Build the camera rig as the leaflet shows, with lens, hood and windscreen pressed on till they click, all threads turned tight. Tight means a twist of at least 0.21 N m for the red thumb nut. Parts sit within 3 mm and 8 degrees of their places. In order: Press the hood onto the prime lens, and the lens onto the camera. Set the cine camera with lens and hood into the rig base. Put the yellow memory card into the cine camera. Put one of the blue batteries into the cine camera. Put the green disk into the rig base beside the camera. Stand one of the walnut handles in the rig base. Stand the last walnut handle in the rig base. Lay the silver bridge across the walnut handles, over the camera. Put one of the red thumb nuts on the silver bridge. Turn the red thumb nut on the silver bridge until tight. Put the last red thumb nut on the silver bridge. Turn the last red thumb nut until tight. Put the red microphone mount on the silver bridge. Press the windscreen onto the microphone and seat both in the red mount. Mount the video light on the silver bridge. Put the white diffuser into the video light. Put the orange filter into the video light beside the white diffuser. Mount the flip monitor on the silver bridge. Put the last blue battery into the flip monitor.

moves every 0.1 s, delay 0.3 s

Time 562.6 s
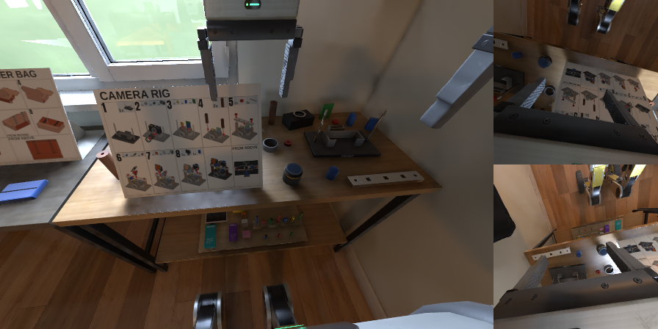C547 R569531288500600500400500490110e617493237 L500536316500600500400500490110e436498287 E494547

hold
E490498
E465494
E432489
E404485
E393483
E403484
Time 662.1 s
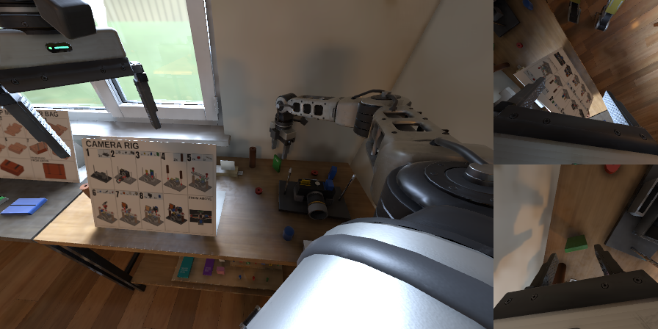C541 R534614389499600500544500410069e571543329 L449538299500600500424500436110e412500239 E460541

hold
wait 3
R500506499
R499514499
R499519499
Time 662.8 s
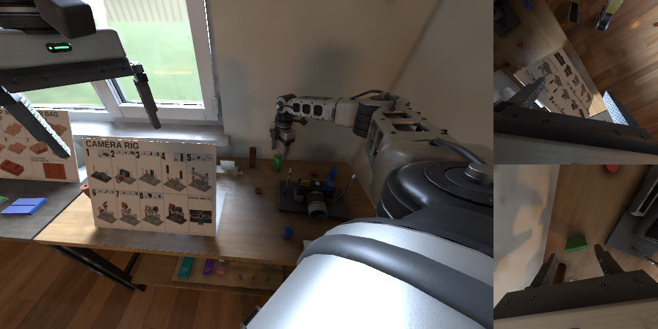C541 R534614389500600500544500410069e571544329 L449538299500600500424500436110e412500239 E460541

R499521500
R499518500
R500513500
R500506500
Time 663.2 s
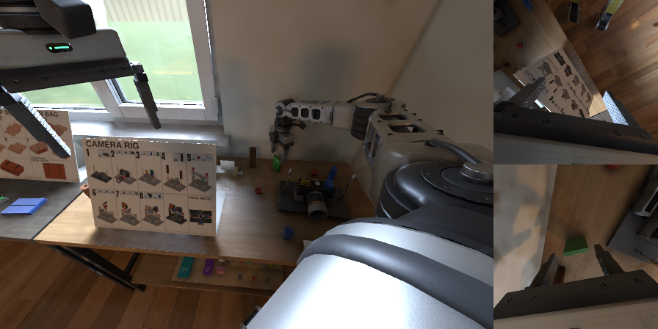C541 R534619389500600500544500410069e570545329 L449538299500600500424500436110e412500239 E460541

hold
hold
R500500500500500500476
hold
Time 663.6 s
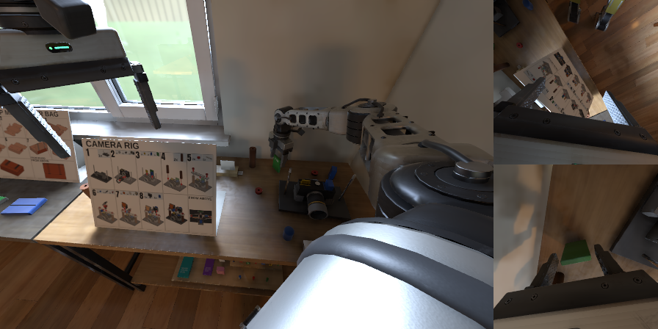C541 R534625389500600500544500410069e568548329 L449538299500600500424500436110e412500239 E460541

hold
hold
hold
hold
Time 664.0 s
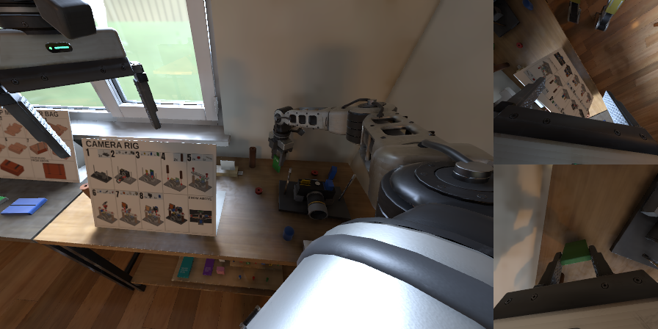C541 R534625389500600500544500410049e568548330 L449538299500600500424500436110e412500239 E460541

R503488499
R508475497500498500500
R522465493501486501500
R535462489502473501500
R538463488503465501500
R534467489503461501500
